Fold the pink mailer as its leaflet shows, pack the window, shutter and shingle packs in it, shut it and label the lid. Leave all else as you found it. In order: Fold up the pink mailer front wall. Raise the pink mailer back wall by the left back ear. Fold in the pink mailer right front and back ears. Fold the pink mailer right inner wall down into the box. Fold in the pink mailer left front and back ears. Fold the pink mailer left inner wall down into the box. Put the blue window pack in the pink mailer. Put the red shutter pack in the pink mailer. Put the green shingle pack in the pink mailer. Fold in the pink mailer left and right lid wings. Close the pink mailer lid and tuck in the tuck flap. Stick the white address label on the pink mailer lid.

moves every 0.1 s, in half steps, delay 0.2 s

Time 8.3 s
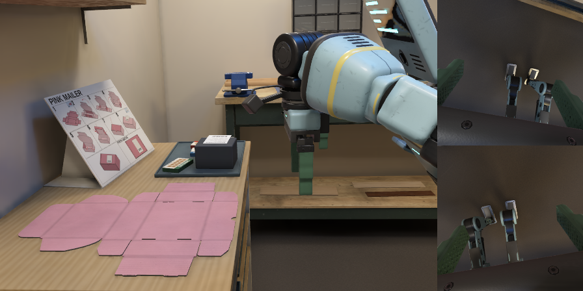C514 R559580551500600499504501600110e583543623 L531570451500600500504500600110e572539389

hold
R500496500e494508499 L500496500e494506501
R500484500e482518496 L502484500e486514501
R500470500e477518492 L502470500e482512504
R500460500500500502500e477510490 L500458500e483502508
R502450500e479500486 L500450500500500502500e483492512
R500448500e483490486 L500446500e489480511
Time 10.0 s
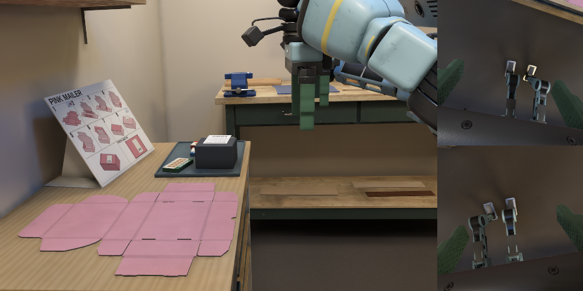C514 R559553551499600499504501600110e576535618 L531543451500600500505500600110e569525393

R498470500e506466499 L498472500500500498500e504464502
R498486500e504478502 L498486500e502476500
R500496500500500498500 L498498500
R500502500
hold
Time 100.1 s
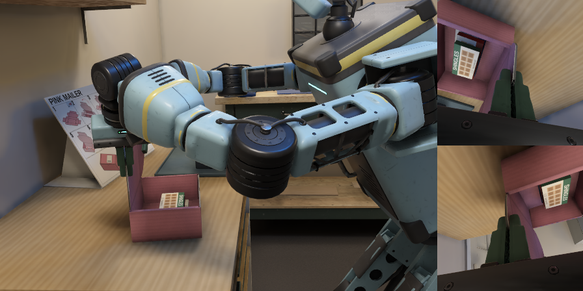C514 R445583553489576436599500483002e506549639 L449574485490593536404500474002e511550423

R514508492501558498500 L511504511500442500500
R514508490501556498500 L510504514500442500500
R511508489501558496500 L508504514500442500500
R511508489501558496500 L508504514500442500500
R511508487501556498500 L508504514501444502500
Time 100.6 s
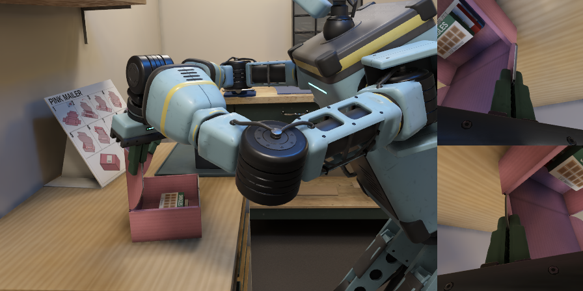C514 R449582551455575452573500432002e510544645 L453574488472593525434500425002e514551419

R511510487500556500500 L508506514502444506500
R511512487499556504500 L510506516503444510500
R510514485498556507500 L512508515504444514500
R510514485496554509500 L512510515502446516500
R511516487494552516500e470520432 L514512515505448519500
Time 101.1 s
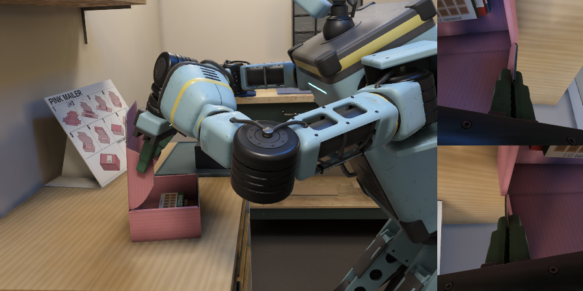C514 R452583547435572476535501406002e505546637 L456575491459591510474499403002e512551421

R513518488493548520500e474522434 L518514512505452526500
R513522493493532527500e483516453 L520518507504468532500e501508502
R512524499496514530500e491500475 L521520503500486533500e509498485
R511522501499504527500e491470480 L518520499499496529500e512504482
R510520497498502523500e482428461 L515518500498498525500e509508487
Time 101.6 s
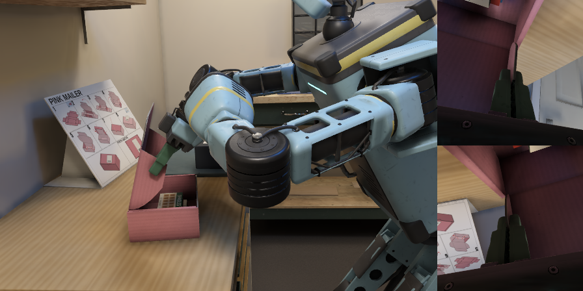C514 R456586544416554500498497400002e498551621 L461578495437578494512502401002e511555425

R510520497498502523500e478390431 L515518500498498525500e506504492
R508522500500502525500e484378399 L516520500499498527500e504498493
R507522502501500527500e492400384 L515520500499500527500e503498495
R503514505501500518500e499444418 L511514501498502517500e501500498
Re501480465 L504504501499500504500e500498500
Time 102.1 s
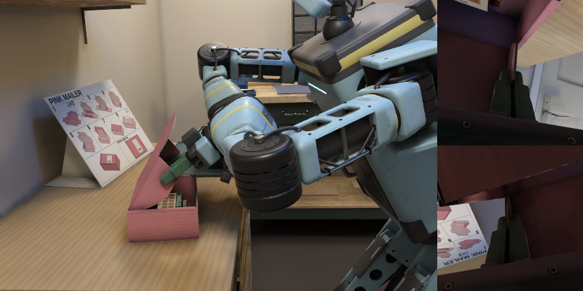C514 R459590543404527500498494400002e493527601 L466583495417555492512505401002e513555421

L501500502
hold
hold
hold
hold
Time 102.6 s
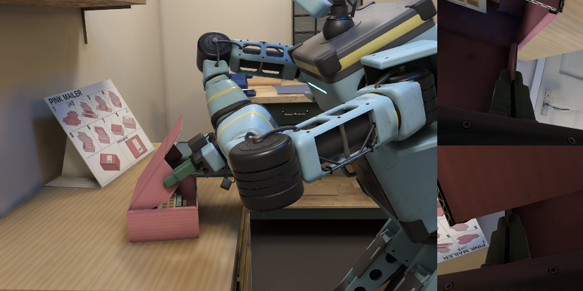C514 R459591544403524499499494400002e493524597 L466584495415553492512505401002e513555422

L502500499
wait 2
R495504503504496501500e503482489 L496500499498502499522
R491504506508490500500e509460479 L499496498493506498525
R487504506510486499500e514444465 L530474496492510494500e501474487
R487504507510486499500e518444458 L561452490489516490511e506438478
R491502506e513460470 L549446475484528486500e531418446
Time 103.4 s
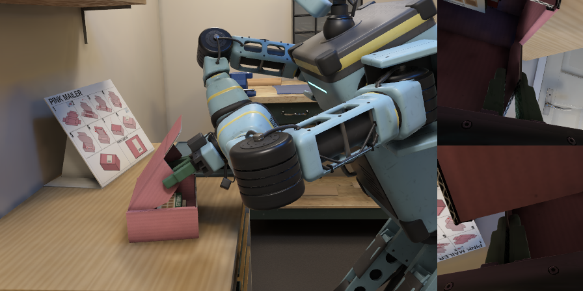C514 R459591544403524496503497400002e494519595 L466583495415553493510502400020e513555421

L525466462477540477504
L508470461474544474500
L502468468474546472504
R499502502500500500500 L497468482474546472500
L495468495474546474503
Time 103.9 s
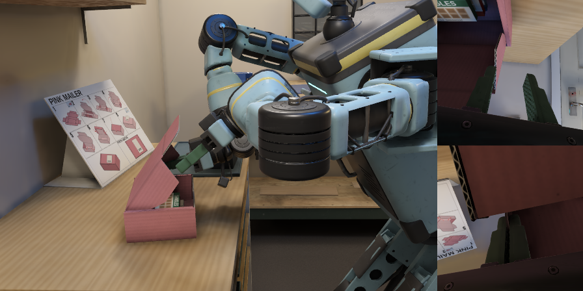C514 R457591545403524491510501400002e497512589 L476572487426567507476484404039e526536405

L494468508474546474500
L492466519474546474504
L491466527472546474500
L488466534472546474504e459458548
L489464538474546474500
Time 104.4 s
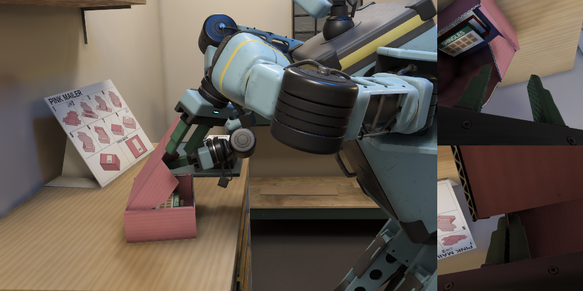C514 R457591545403524490510502401002e497512589 L474562488450585516435475429046e524527408

L487464538474546474504
L486466543473546476500
L482466550473546476503
L474472567475542476500
L466482583480538478500
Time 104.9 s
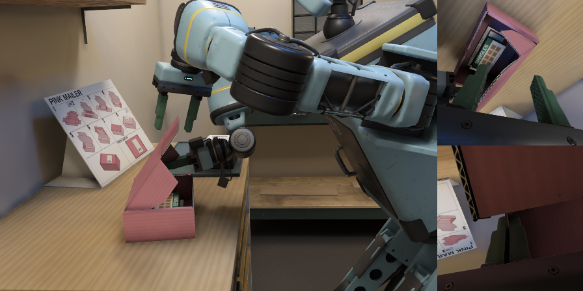C514 R457591545403524491510502401002e497511588 L472554497475596510409480465054e514518422

L458496600486524487500
L454514607
L457532602
L468544589501500502500
L496540555
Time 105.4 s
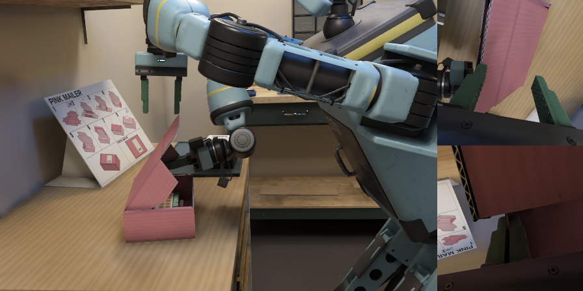C514 R457591545403524491510502401002e497511588 L463551521492600499401492493057e502514454

L524532521
L533532502
L531540498
L520548499
L512552499e497520488
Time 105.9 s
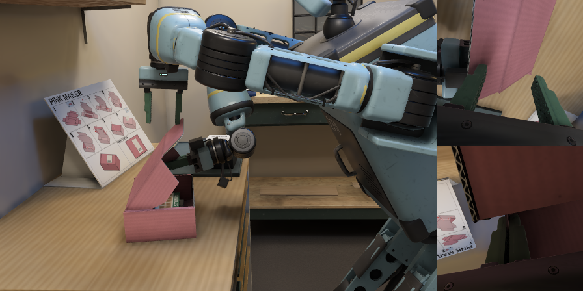C514 R457591545403523490510502401002e496512588 L464561533491600499401491493057e500519463

L499554498e496520493
L489550497
L487534497
hold
hold
